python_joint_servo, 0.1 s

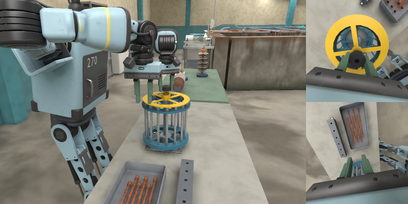R joints 122 61 -112 115 100 -85 -39, 392 -308 341, 0 0 -100, -100 -2 0, 28. L joints 94 13 -87 93 87 -92 -163, 419 4 289, 0 0 -100, -89 -46 0, 42. Torso joints 517. Base. Camera 559 -950 571, -20 92 -34, 98 20 -1
right.servo_j([2.122, 1.065, -1.955, 2.012, 1.744, -1.476, -0.686])
right.gripper.move(0.028)
left.servo_j([1.639, 0.234, -1.526, 1.625, 1.513, -1.605, -2.843])
left.gripper.move(0.042)
torso.move(0.517)
base.move(0.000, 0.000, 0.000)

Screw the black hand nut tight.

left.gripper.move(0.053)
